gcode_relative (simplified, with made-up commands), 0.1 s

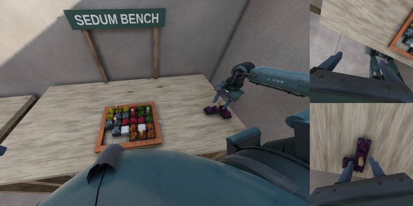R 343 -505 919, 0 0 -100, 98 22 0, 48. L 310 361 1095, 0 0 -100, 0 -100 0, 110. Base. Head -20 48. Camera 103 -27 1357, 63 -23 -74, -34 -94 0

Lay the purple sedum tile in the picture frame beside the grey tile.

T1 G91 G1 X-0.1 Y0.0 Z-3.0 A0.0 B0.0 C-0.5 S8.4
